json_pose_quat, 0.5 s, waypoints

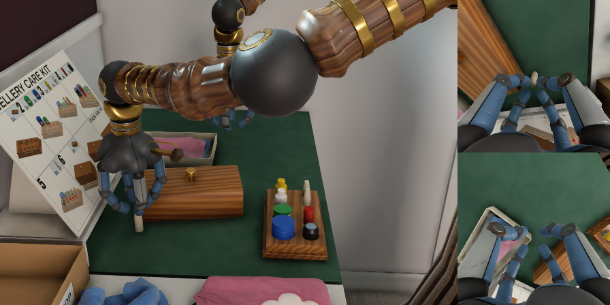R 556 -301 134, 0 0 -100, 9 100 0, 43, tips 0 -31 179, 30 0 179, 0 31 179, -31 0 179. L 744 29 75, 1 -8 -100, -47 88 -8, 25, tips 0 22 178, 22 0 179, 1 -23 179, -23 1 179. Base. Camera 491 952 652, 5 -90 -44, -100 -5 -1
{"right": {"position": [0.556, -0.301, 0.134], "rotation": [0.001, -0.046, -0.999, 0.000], "gripper": 0.043, "thumb": [0.000, -0.031, 0.179], "index": [0.030, 0.000, 0.179], "middle": [0.000, 0.031, 0.179], "ring": [-0.031, 0.000, 0.179]}, "left": {"position": [0.744, 0.029, 0.075], "rotation": [0.006, 0.239, -0.970, 0.042], "gripper": 0.025, "thumb": [0.000, 0.022, 0.178], "index": [0.022, 0.000, 0.179], "middle": [0.001, -0.023, 0.179], "ring": [-0.023, 0.001, 0.179]}, "base": [0.000, 0.000, 0.000]}

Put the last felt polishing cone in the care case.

{"right": {"position": [0.556, -0.300, 0.134], "middle": [0.000, 0.032, 0.179]}, "left": {"position": [0.744, 0.028, 0.043]}}
